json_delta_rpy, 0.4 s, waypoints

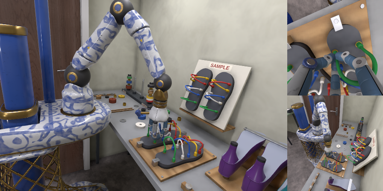R 344 -264 67, 1 0 -100, 77 64 1, 0, tips 0 -7 147, 8 3 148, -7 5 148. Base. Camera -50 -770 451, 50 82 -29, 86 -50 9

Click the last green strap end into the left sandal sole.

{"arm": {"position": {"x": 0.6, "y": -0.4, "z": -10.9}, "rotation": {"roll": 0.0, "pitch": 0.1, "yaw": -0.1}, "grip": 0.02, "thumb": {"thumb_x": 0.0, "thumb_y": -3.6, "thumb_z": -0.2}, "index": {"index_x": 0.0, "index_y": 2.0, "index_z": -1.0}, "middle": {"middle_x": -1.0, "middle_y": 0.0, "middle_z": -1.0}}, "base": {"forward": -0.1, "left": 0.6, "turn_left": 0.0}}
